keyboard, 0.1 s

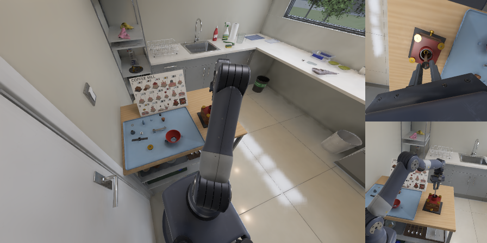R 219 535 659, 1 100 -1, -65 0 -76, 21. Base. Camera 748, 0 76 64, 100 0 0

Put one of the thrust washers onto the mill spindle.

> f10 x12
